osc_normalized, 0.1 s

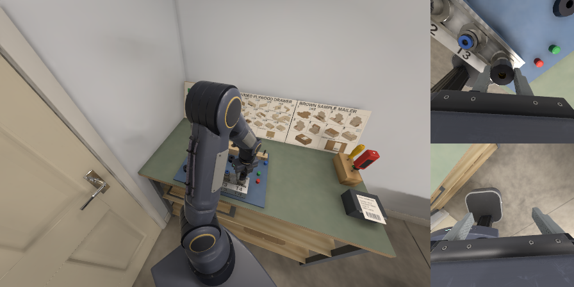R 391 -279 1196, 0 0 -100, 0 -100 0, 110. L 365 304 978, 0 0 -100, 96 -28 0, 41. Base. Head 54 45. Camera 20 65 1598, 42 57 -71, 80 -59 0

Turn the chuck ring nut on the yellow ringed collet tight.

[0.000, 0.000, 0.000, 0.000, 0.000, 0.000, -1.00, -0.002, 0.001, -0.001, -0.003, 0.000, -0.327, 0.43, 0.000, 0.000, 0.000, 0.000, 0.000]
